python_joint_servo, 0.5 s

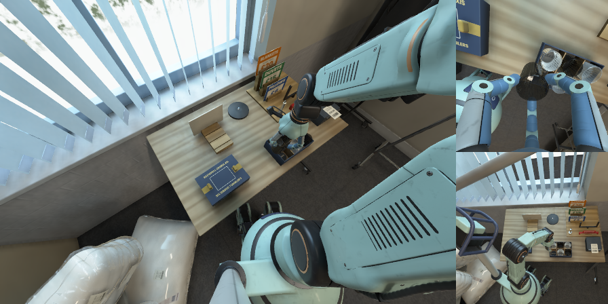R joints 6 0 132 3 38 64, 304 -27 169, -1 2 -100, 32 -95 -2, 47, tips 0 -30 147, 27 17 147, -28 16 146. Torso joints 226. Base. Camera 35 206 690, 42 -3 -91, -7 -100 0
arm.servo_j([0.097, 0.005, 2.310, 0.052, 0.668, 1.113])
arm.gripper.move(0.047)
arm.move_thumb(0.000, -0.030, 0.147)
arm.move_index(0.027, 0.017, 0.147)
arm.move_middle(-0.028, 0.016, 0.146)
torso.move(0.226)
base.move(0.000, 0.000, 0.000)

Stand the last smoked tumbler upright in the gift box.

arm.servo_j([0.247, 0.039, 2.314, 0.081, 0.635, 1.001])
arm.gripper.move(0.032)
arm.move_thumb(0.000, -0.013, 0.140)
arm.move_index(0.005, 0.005, 0.138)
arm.move_middle(-0.006, 0.005, 0.137)
